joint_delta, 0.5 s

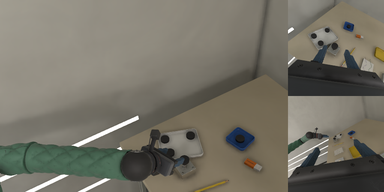R joints 53 48 -39 109 -63 47 -25, 783 -125 288, 21 96 -16, 93 -25 -26, 110. L joints 56 73 -56 130 -143 75 68, 730 403 155, 76 14 -63, 18 -98 0, 56. Torso joints 573. Camera 268 -136 1102, 42 60 -68, 77 -64 -9

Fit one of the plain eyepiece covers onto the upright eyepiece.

L501502502504504504500500
